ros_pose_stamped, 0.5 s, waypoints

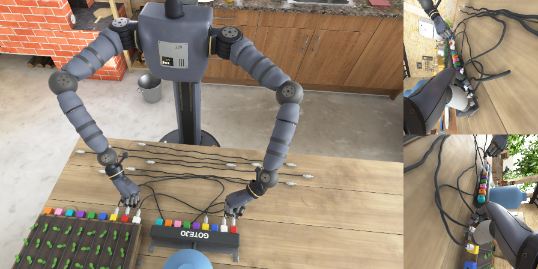R 653 -100 43, 55 -11 -83, 19 98 0, 10, tips 15 29 125, 15 65 125, 6 44 73, -10 41 65, -21 39 59. L 633 325 43, 53 2 -85, -4 100 0, 9, tips 16 -30 125, 15 -64 126, 6 -44 72, -10 -40 65, -22 -39 59. Base. Camera 971 241 990, -61 -8 -79, -14 99 1
right_pose: {position: {x: 0.6525, y: -0.1003, z: 0.0426}, orientation: {x: 0.089, y: 0.952, z: -0.028, w: 0.291}}
right_gripper: {position: 0.0101}
right_thumb: {thumb_x: 0.0154, thumb_y: 0.0293, thumb_z: 0.1247}
right_index: {index_x: 0.0151, index_y: 0.0647, index_z: 0.1253}
right_middle: {middle_x: 0.0065, middle_y: 0.0442, middle_z: 0.0732}
right_ring: {ring_x: -0.0103, ring_y: 0.0409, ring_z: 0.0649}
right_little: {little_x: -0.0215, little_y: 0.0390, little_z: 0.0594}
left_pose: {position: {x: 0.6329, y: 0.3246, z: 0.0430}, orientation: {x: -0.019, y: 0.962, z: 0.004, w: 0.274}}
left_gripper: {position: 0.0093}
left_thumb: {thumb_x: 0.0156, thumb_y: -0.0299, thumb_z: 0.1245}
left_index: {index_x: 0.0155, index_y: -0.0642, index_z: 0.1256}
left_middle: {middle_x: 0.0063, middle_y: -0.0442, middle_z: 0.0723}
left_ring: {ring_x: -0.0096, ring_y: -0.0402, ring_z: 0.0645}
left_little: {little_x: -0.0216, little_y: -0.0394, little_z: 0.0588}
base: {forward: 0.0000, left: 0.0000, turn_left: 0.000}

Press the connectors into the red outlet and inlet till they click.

right_pose: {position: {x: 0.6531, y: -0.1012, z: 0.0434}, orientation: {x: 0.089, y: 0.952, z: -0.028, w: 0.291}}
right_gripper: {position: 0.0000}
right_thumb: {thumb_x: 0.0150, thumb_y: 0.0414, thumb_z: 0.1248}
right_index: {index_x: 0.0158, index_y: 0.0545, index_z: 0.1255}
right_middle: {middle_x: 0.0064, middle_y: 0.0431, middle_z: 0.0742}
right_ring: {ring_x: -0.0103, ring_y: 0.0399, ring_z: 0.0659}
right_little: {little_x: -0.0211, little_y: 0.0391, little_z: 0.0594}
left_pose: {position: {x: 0.6333, y: 0.3264, z: 0.0434}, orientation: {x: -0.019, y: 0.962, z: 0.003, w: 0.274}}
left_gripper: {position: 0.0000}
left_thumb: {thumb_x: 0.0150, thumb_y: -0.0400, thumb_z: 0.1246}
left_index: {index_x: 0.0165, index_y: -0.0526, index_z: 0.1258}
left_middle: {middle_x: 0.0063, middle_y: -0.0438, middle_z: 0.0735}
left_ring: {ring_x: -0.0097, ring_y: -0.0404, ring_z: 0.0654}
left_little: {little_x: -0.0215, little_y: -0.0395, little_z: 0.0595}
base: {forward: 0.0003, left: 0.0000, turn_left: 0.000}
